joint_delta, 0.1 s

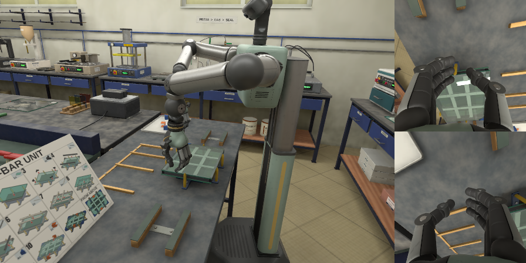R joints 102 27 -117 117 -66 1 29, 435 -111 971, -1 1 -100, -85 53 1, 21, tips 0 -20 145, 23 18 147, 0 19 147, -23 18 147. L joints 111 71 -123 121 -76 -1 -70, 409 374 991, -1 0 -100, 88 -48 -1, 22, tips 0 21 145, 23 -19 147, 0 -19 146, -23 -18 146. Torso joints 826. Base. Camera 330 1220 1456, 0 -93 -36, -100 -1 3

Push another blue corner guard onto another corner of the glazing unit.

R530576453493515510291501t500500500i500499500m500499500r500500500 L499500499499500499499499t500500499i500500499m500500500r500500500 B500500500
